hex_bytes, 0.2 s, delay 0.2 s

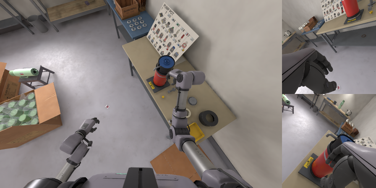R 220 627 334, 0 100 0, -47 0 88, 36, tips 15 21 124, 23 73 125, 5 72 125, -11 40 66, -27 38 59. L -338 751 23, 0 100 0, -17 0 -98, 26, tips 15 -26 124, 22 -67 125, 5 -68 125, -11 -40 66, -27 -38 60. Base. Camera 924, 0 94 35, 100 0 0

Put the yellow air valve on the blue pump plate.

81F7AEA448008008009FA800800800800800800800800800800800800800800800800800800800800800B9E800800800800800800800800800800800800800800800800800800
